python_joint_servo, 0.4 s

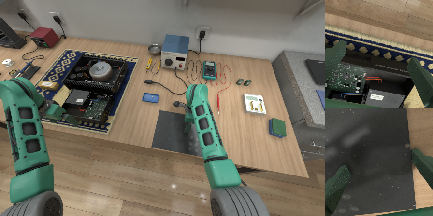R joints -15 31 36 21 145 111 69, 590 -74 16, -5 0 -100, 100 0 -5, 104. L joints 33 -2 64 46 127 138 94, 440 523 109, 0 0 -100, 0 100 0, 104. Torso joints 430. Base. Head 10 60. Camera 266 12 697, 49 9 -87, 18 -98 0
right.servo_j([-0.263, 0.549, 0.624, 0.367, 2.523, 1.940, 1.205])
right.gripper.move(0.104)
left.servo_j([0.580, -0.032, 1.123, 0.795, 2.222, 2.415, 1.642])
left.gripper.move(0.104)
torso.move(0.430)
base.move(0.000, 0.000, 0.000)
head.move(0.176, 1.048)

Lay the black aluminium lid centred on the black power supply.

right.servo_j([-0.279, 0.328, 0.799, 0.469, 2.477, 2.033, 1.173])
left.servo_j([0.580, -0.036, 1.124, 0.797, 2.221, 2.415, 1.641])
head.move(0.177, 1.048)
